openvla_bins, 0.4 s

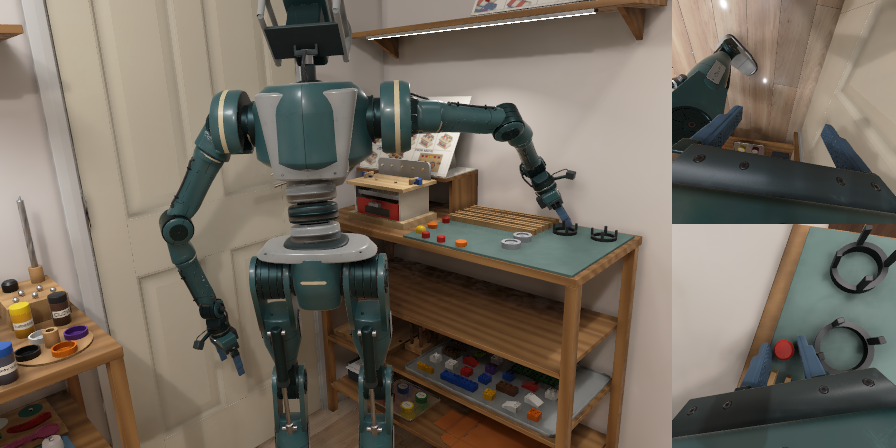R 738 -8 1699, 55 83 8, -31 29 -91, 36. L -332 444 1693, 21 90 39, -62 -18 77, 110. Base. Camera 1387, -6 -96 -28

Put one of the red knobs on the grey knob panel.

129 128 128 128 128 128 1 128 128 128 128 128 128 255 128 128 128
